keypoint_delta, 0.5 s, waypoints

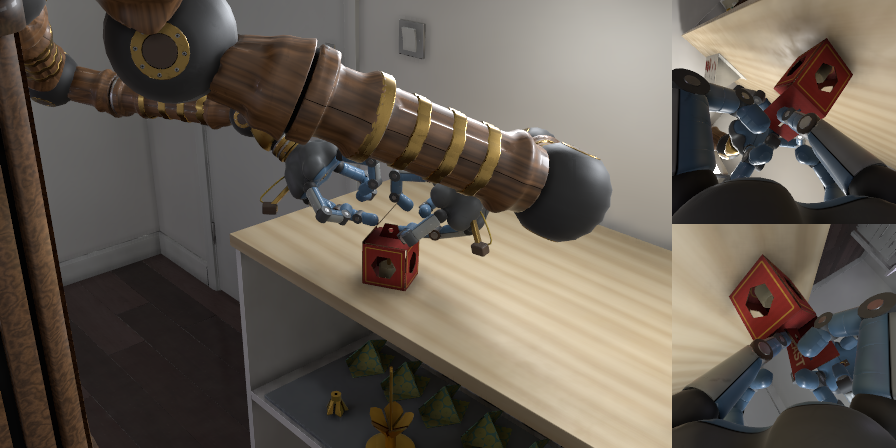R 108 629 1334, -71 62 33, -58 -78 22, 13, tips 0 1 178, 34 0 132, 0 34 132, -34 0 132. L 50 601 1329, 74 58 -35, -52 82 24, 15, tips 0 0 178, 34 0 132, 0 -34 132, -34 0 132. Base. Camera 725, -1 42 91, 100 2 0

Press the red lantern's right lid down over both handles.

R497501491509501516502495512t500498501i500500500m500500501r500500500 L505499494505496503500503506t500500500i500500500m500500500r500501500 B500500500
